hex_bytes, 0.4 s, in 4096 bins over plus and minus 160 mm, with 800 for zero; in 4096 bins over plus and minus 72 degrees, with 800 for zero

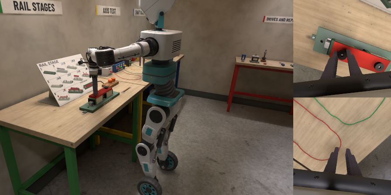R -26 466 1967, 0 100 0, 97 0 22, 22. L -313 494 1248, 0 100 0, -12 0 99, 27. Base. Camera 588, 2 38 92, 100 -5 0

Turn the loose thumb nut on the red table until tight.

800800800800800800D308038058037FF7FED01FFF800800800
